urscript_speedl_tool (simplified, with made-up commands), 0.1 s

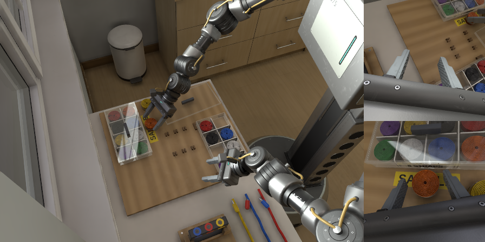R -134 1084 713, -58 70 -42, -58 0 81, 70. L 89 955 429, -68 71 19, 27 0 96, 56. Base. Camera 1852, 0 83 55, 100 0 0

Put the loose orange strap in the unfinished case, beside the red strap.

right: speedl(in_tool([0.000, 0.000, 0.000, 0.00, 0.00, 0.00]), a=5)
right: rq_move(139)
left: speedl(in_tool([0.000, 0.000, 0.000, 0.00, 0.00, 0.00]), a=5)
left: rq_move(124)
set_base([0.000, 0.000, 0.00])
